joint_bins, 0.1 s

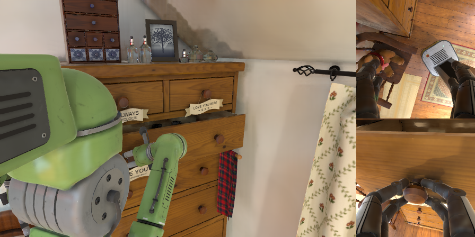R joints 4 -7 48 94 86 -110 87, 580 -23 1228, 49 74 -46, 83 -55 0, 20, tips 20 -18 146, 18 17 144, -18 20 146, -18 -21 146. L joints 3 -62 81 106 109 164 160, 334 209 1087, 10 -6 -99, -56 -83 0, 126, tips 18 74 147, 18 -74 147, -18 -74 147, -18 74 147. Torso joints 838. Camera -129 -388 1608, 93 25 -28, 26 -96 1

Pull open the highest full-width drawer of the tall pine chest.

138 118 133 134 141 118 130 9 128 128 128 128 128 128 128 128 128 128 128 128 128 129 128 127 128 128 128 255 128 128 128 128 128 128 128 128 128 128 128 128 128
